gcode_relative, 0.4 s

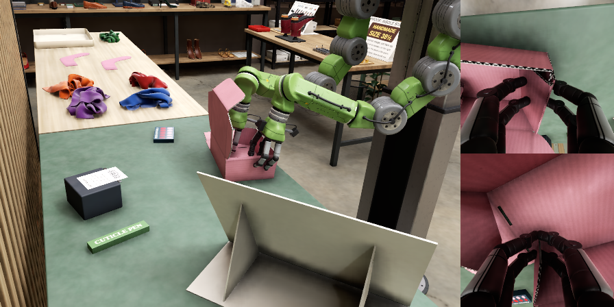R 544 -232 21, 18 -11 -98, 57 82 1, 0, tips 18 -3 145, 18 6 146, -18 6 145, -18 -6 146. L 543 -30 56, 31 -7 -95, 16 99 -2, 29, tips 19 21 145, 18 -24 146, -18 -19 144, -18 18 144. Base. Camera 1178 936 637, -43 -79 -43, -88 46 4

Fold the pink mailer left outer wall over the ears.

T1 G91 G1 X0.2 Y0.2 Z2.9 A0.0 B0.0 C0.0 S0.1
T1 M100 (thumb) 0.2 -29.2 14.1
T1 M100 (index) 0.0 34.5 20.3
T1 M100 (middle) 0.0 31.9 19.0
T1 M100 (ring) 0.0 -32.9 19.9
T2 G91 G1 X0.7 Y2.1 Z-3.2 A0.0 B0.0 C0.0 S13.4
T2 M100 (thumb) -0.5 -3.4 -1.6
T2 M100 (index) 0.0 6.6 -3.8
T2 M100 (middle) 0.0 2.7 -2.0
T2 M100 (ring) 0.0 -4.3 -2.4
